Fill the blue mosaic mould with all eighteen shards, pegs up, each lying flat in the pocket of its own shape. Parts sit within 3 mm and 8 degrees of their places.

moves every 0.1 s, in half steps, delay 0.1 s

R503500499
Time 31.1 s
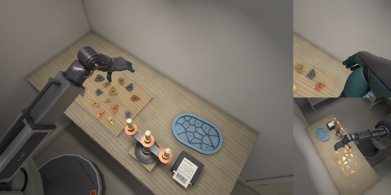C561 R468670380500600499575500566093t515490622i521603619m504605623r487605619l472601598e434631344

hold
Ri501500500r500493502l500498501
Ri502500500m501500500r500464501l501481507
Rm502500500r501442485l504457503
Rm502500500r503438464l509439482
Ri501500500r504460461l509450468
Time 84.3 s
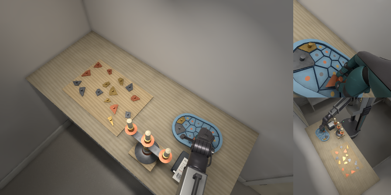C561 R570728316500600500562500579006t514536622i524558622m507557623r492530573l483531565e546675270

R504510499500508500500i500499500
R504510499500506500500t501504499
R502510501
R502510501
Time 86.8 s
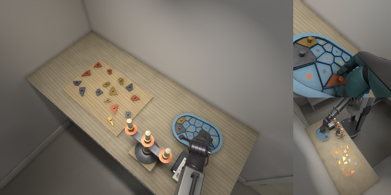C561 R571736316500600500566500575022t515529622i524565623m507568622r492531576l482531566e546681271

R503486499r500500501
R502472501502502501500m500498500
R503446503
R502422507500502500500
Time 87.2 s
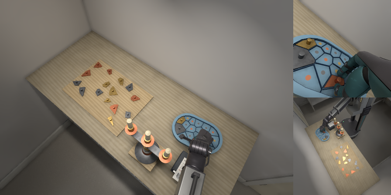C561 R571733317500600500566500575021t515530622i524565623m507566623r492531578l482532570e546678270

R502410513500506500500
R503404522500510500500
R501402526500510500500
R498402523500510500500t500501500
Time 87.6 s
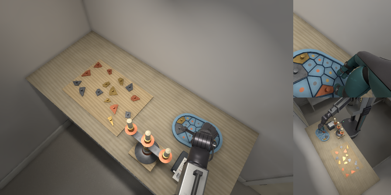C561 R571713320500600501569500572021t515530622i524565623m506565623r492531578l482532570e545662274

R497400520500512500500
R494402517500514500500
R490402516500514500500
R489400513499512502500
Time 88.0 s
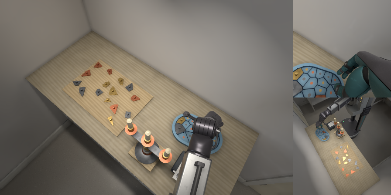C561 R569692324500600501576499565020t515530622i524565623m506565623r492531578l482532570e542644280

R488400509499512502500
R488404511500514500500
R482430526500520500500
R478460543500526500500
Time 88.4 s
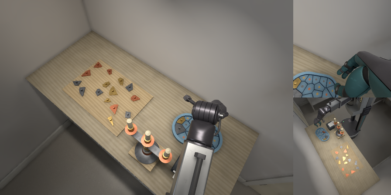C561 R566669327500600501582500557020t515530622i524565623m506565623r492531578l482532570e538625284

R483484541498522499500
R490496528500514500500
R498500512500508500500
R499500502
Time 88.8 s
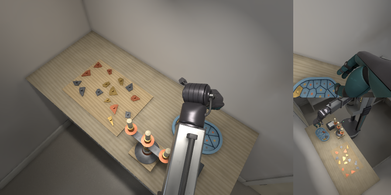C561 R562664335500600501590499543020t515530622i524565623m506565623r492531578l482532570e533620296

hold
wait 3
R504500499
R504502499
hold
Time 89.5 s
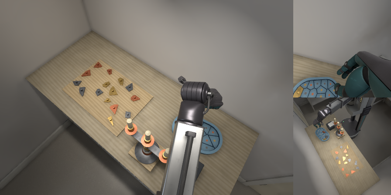C561 R562664335500600500591500542020t515530622i524565623m506565623r492531578l482532570e532620296

hold
hold
hold
B499504500
B498510500
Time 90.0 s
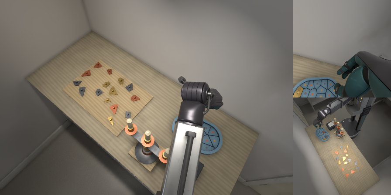C561 R562664335500600500591500542020t515530622i524565623m506565623r492531578l482532570e532621296

B497515500
B496520500
B495524500
B494529500
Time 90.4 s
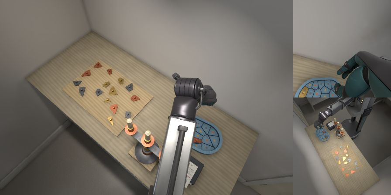C561 R556664340500600500591500542020t515530622i524565623m506565623r492531578l482532570e527621301

B494534500
B493538499
B491542499
B491545500
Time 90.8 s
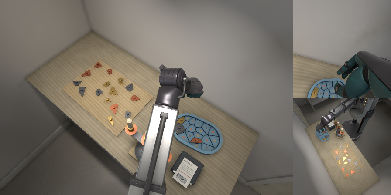C561 R545664348500600500591500542020t515530622i524565623m506565623r492531578l482532570e516621310

B491548500
B490550500
B489552500
B489554500
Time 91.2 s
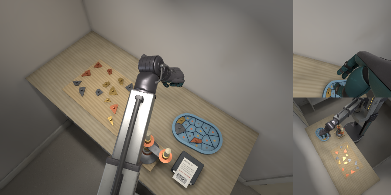C561 R526664363500600500591500542020t515530622i524565623m506565623r492531578l482532570e499621323

B489555499
B489556499
B489556500
B489556500
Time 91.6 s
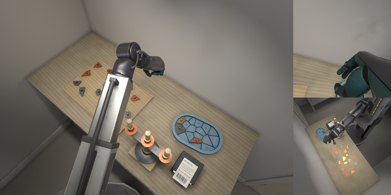C561 R509664377500600500591500542020t515530622i524565623m506565623r492531578l482532570e480621338

B489554500
B489552500
B490550499
B490548499
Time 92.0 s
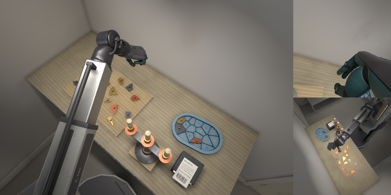C561 R487664393500600500591500542020t515530622i524565623m506565623r492531578l482532570e460621353

B491546500
B492543500
B492539500
B493534500
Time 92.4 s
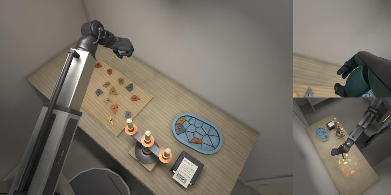C561 R472664406500600500591500542020t515530622i524565623m506565623r492531578l482532570e444621366

B494530500
B495526500
B496521500
B497516500
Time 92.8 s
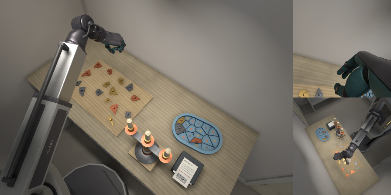C561 R462664414500600500591500542020t515530622i524565623m506565623r492531578l482532570e433621374

B498511500
B499505500
hold
hold
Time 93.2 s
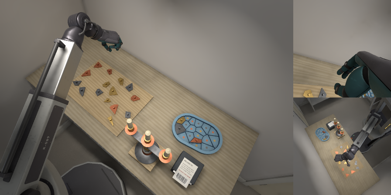C561 R459664416501600500591499542020t515530622i524565623m506565623r492531578l482532570e429621377

hold
hold
hold
hold
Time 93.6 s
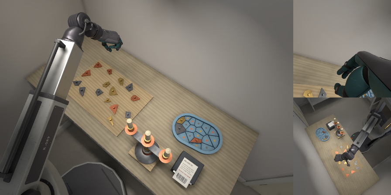C561 R459664416500600500591500542020t515530622i524565623m506565623r492531578l482532570e429621378

R500510506500502500500
R497526516499506502500
R493548527499510502500
R489566538500514500500
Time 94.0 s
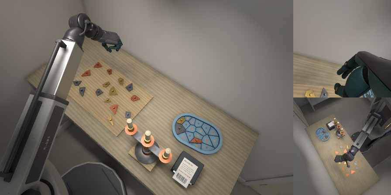C561 R458668419500600500592500539020t515530622i524565623m506565623r492531578l482532570e429623380

R481578542500516500500
R477584543500516500500
R475586540500516500500
R470586536502518501500
